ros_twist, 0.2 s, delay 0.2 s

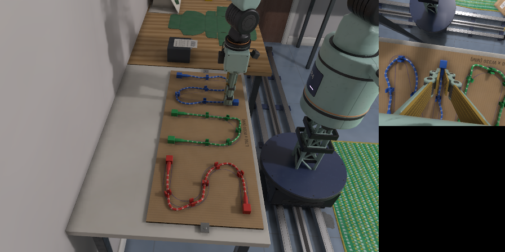R 529 174 28, 0 -1 -100, 0 100 -1, 11. Camera 678 1101 757, 0 -72 -70, -100 -4 4

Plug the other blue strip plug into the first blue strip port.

twist: {linear: {x: 0.005, y: -0.001, z: 0.004}, angular: {x: 0.00, y: 0.00, z: 0.00}}
gripper: {position: 0.000}
